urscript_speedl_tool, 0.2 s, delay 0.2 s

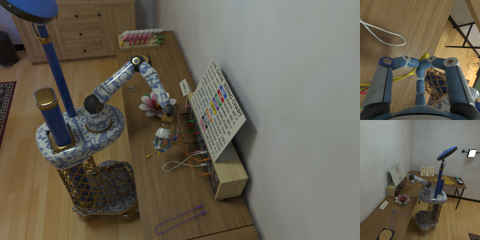R -49 1293 924, -17 81 -56, -95 -29 -14, 1, tips 0 -10 132, 5 3 129, -8 6 133. Base. Camera 1430, 4 74 67, 100 -5 0

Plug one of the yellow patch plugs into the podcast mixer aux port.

speedl(in_tool([0.039, -0.028, -0.044, 0.32, 0.28, -0.54]), a=5)
rq_move(255)
set_thumb([0.000, 0.000, 0.000])
set_index([0.000, 0.000, 0.000])
set_middle([0.000, 0.000, 0.000])
set_base([0.000, 0.000, 0.00])
